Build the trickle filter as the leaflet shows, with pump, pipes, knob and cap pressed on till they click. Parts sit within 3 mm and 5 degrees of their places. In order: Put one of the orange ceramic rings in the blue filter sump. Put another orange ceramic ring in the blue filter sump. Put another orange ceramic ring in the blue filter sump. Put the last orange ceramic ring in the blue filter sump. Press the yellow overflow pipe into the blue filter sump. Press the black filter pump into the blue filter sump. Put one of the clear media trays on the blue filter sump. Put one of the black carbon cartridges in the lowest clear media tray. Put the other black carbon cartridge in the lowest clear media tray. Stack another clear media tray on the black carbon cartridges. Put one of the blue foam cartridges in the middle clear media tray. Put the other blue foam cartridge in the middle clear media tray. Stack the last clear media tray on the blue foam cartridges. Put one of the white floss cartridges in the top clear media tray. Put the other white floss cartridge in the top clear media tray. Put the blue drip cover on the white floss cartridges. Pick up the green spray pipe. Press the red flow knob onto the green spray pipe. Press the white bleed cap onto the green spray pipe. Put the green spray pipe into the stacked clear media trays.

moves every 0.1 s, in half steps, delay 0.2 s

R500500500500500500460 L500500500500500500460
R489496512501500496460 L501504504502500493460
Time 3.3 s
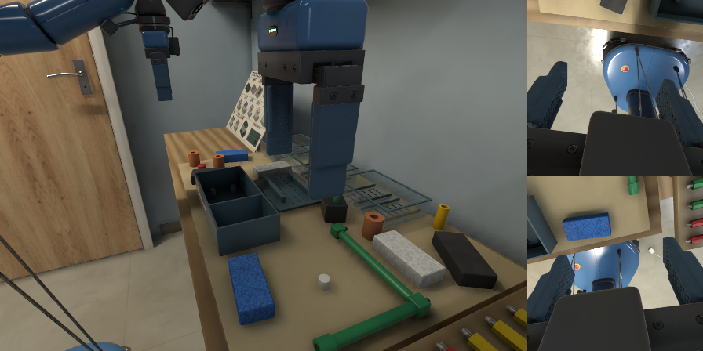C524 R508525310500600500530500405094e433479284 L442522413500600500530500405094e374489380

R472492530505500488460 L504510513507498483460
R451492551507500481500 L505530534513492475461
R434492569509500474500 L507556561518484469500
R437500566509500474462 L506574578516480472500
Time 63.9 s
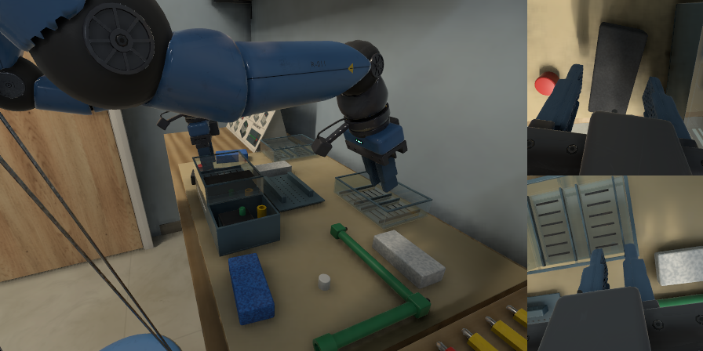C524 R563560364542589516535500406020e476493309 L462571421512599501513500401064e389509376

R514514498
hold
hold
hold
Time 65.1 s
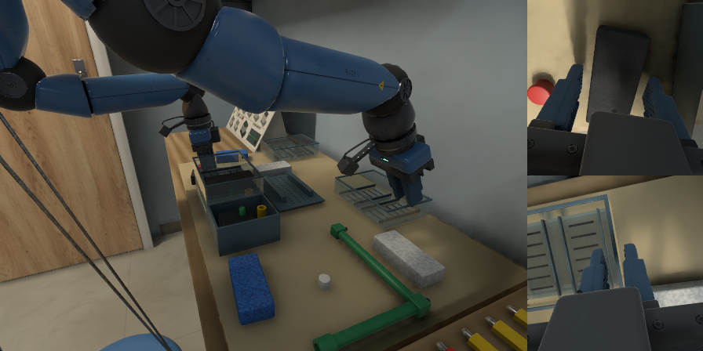C524 R569565363544588517536500407020e480490310 L462576421512599501512500401064e390509376

L500498500500500500460
L500500500500500500460
L500496500502500499490
L500480500502500499490
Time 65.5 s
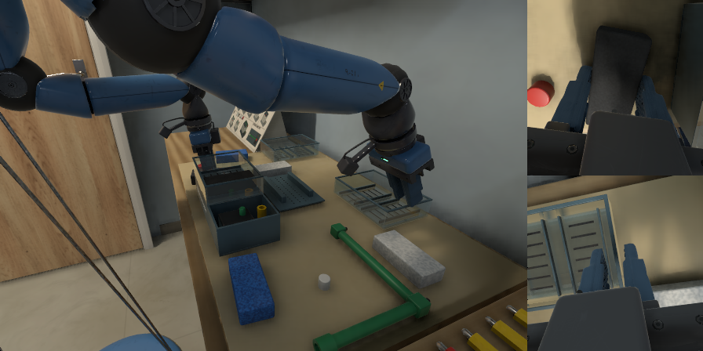C524 R569565363544588517536500407020e480490310 L462576421512599501512500401047e390509376

L498460501500500500490
L498440501
L501424497
L505412488500498500500
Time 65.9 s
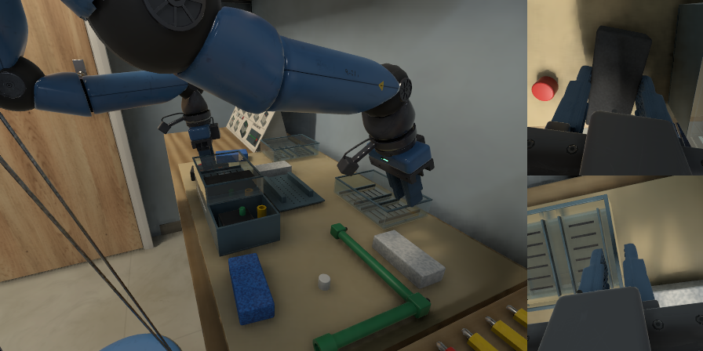C524 R569565363544588517536500407020e480490310 L462568421512599502512500401047e389509376

L510404478500494500500
L523414453498486501500
L537432425498478501500
L544466408498474501500
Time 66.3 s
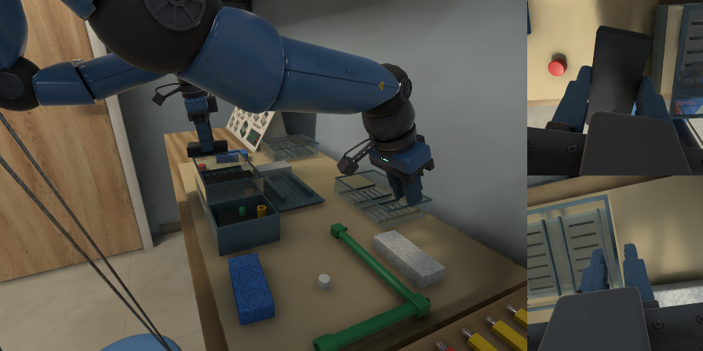C524 R569565363544588517536500407020e480490310 L464550418512599503515501401047e390509377

L544500406498474501500
L533524433498480501500
L518534463497490499500
L507524483497496499500
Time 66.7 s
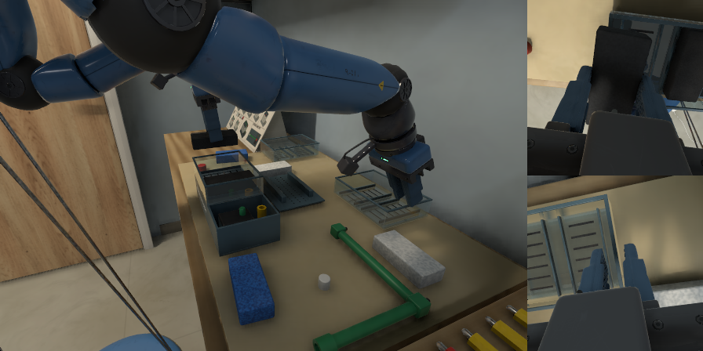C524 R569565363544588516535500407020e480490310 L473545399511599505533501406047e392509379

hold
L500502500
L500500500
R499502498 L500500500
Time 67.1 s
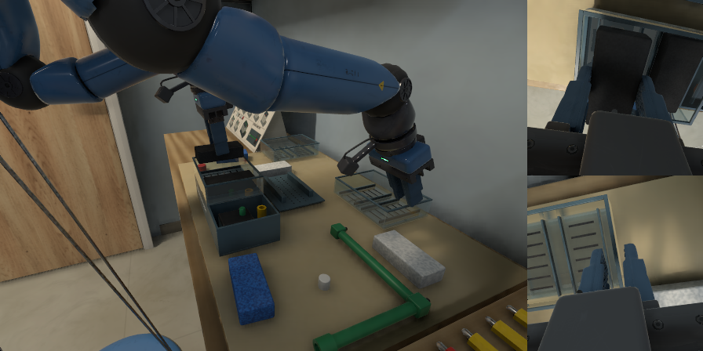C524 R569565363544588516536500407020e480490310 L475549396511599504537500407047e391509379

R500518500 L502502499
R501536502500498500500 L503508501
R501534502 L503520501
R500524500 L501532502
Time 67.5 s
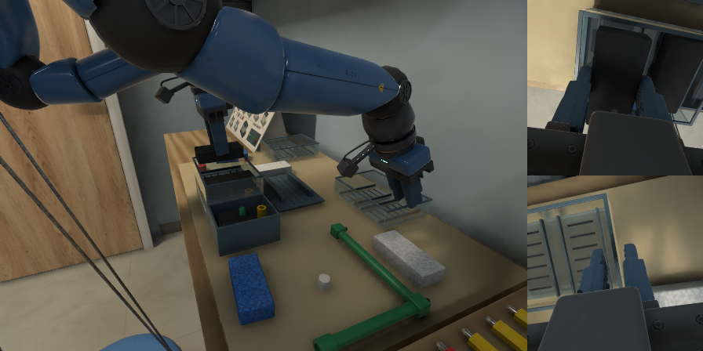C524 R569569363544588517536500407020e482488311 L475550396511599504537500407047e392509379

R500512500 L498538501
R500502500 L497536499502500499500
L499528498
L500518500
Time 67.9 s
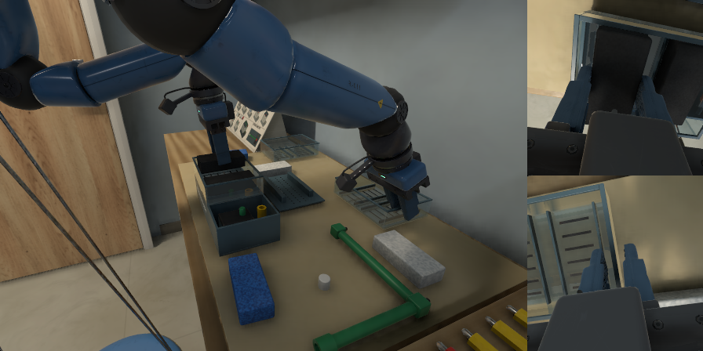C524 R569572363544588517536500407020e483486313 L475558396511599505537500407047e390509379

L498508501
hold
hold
R500500500500500500480 L500500500500500500514
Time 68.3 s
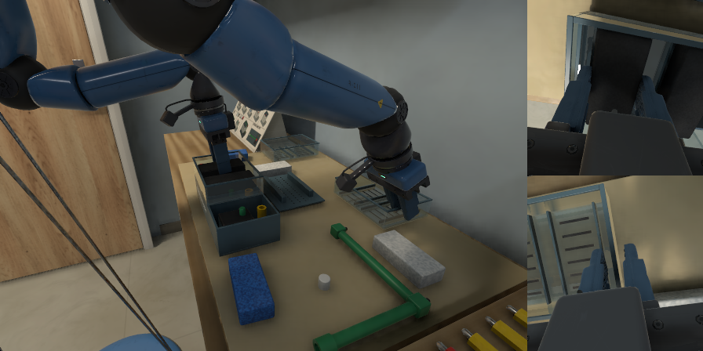C524 R569572363544588517536500407020e483487313 L475561396511599505537500407047e390509379

L500500500500500500506
R500498500
hold
hold
